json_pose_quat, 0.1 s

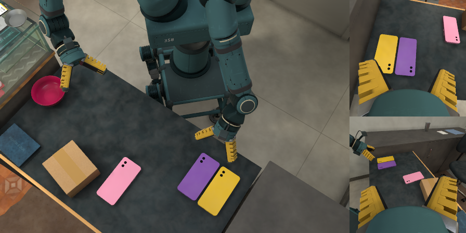R 384 -401 279, 86 33 -40, 44 -88 20, 87. L 607 -48 121, 46 -50 -73, -73 -68 0, 87. Camera 967 -230 1237, -41 7 -91, 17 99 0
{"right": {"position": [0.384, -0.401, 0.279], "rotation": [0.041, -0.799, -0.244, -0.548], "gripper": 0.087}, "left": {"position": [0.607, -0.048, 0.121], "rotation": [0.146, 0.854, -0.371, 0.336], "gripper": 0.087}}

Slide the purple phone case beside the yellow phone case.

{"done": true}
